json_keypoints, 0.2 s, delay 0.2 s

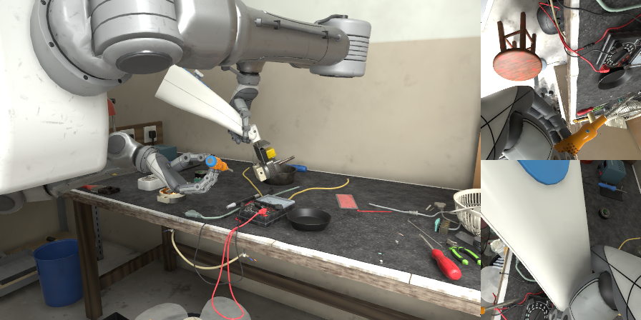R 612 -54 233, -26 -39 -88, 41 78 -47, 11, tips 17 38 132, 26 67 133, 7 62 132, -11 76 131. L 437 -77 190, 41 -85 34, 13 43 90, 18, tips 15 -32 134, 25 -65 135, 7 -68 135, -12 -65 131. Camera -220 -582 389, 82 53 -22, 54 -84 -1
{"right": {"points": [643.5, -7.2, 338.3, 605.4, -66.4, 240.0, 618.3, -42.3, 225.3], "thumb": [16.6, 37.5, 131.7], "index": [25.5, 67.2, 133.1], "middle": [6.7, 62.4, 131.7], "ring": [-10.6, 75.6, 130.8]}, "left": {"points": [387.5, 24.8, 148.7, 439.4, -68.5, 206.7, 434.3, -84.7, 172.5], "thumb": [15.5, -31.7, 133.7], "index": [25.1, -64.8, 135.3], "middle": [6.5, -67.5, 135.0], "ring": [-11.6, -64.9, 131.2]}}

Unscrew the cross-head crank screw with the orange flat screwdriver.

{"right": {"points": [625.0, 11.6, 334.1, 589.4, -44.2, 233.5, 597.8, -28.8, 224.0], "thumb": [8.6, 64.5, 120.6], "index": [25.0, 60.7, 131.6], "middle": [5.9, 58.5, 129.9], "ring": [-10.9, 60.3, 125.0]}, "left": {"points": [420.5, 86.3, 145.4, 439.9, -24.9, 187.9, 436.2, -31.6, 165.6], "thumb": [11.5, -68.7, 117.7], "index": [23.3, -48.3, 129.1], "middle": [5.6, -53.7, 129.1], "ring": [-11.4, -58.1, 128.4]}}
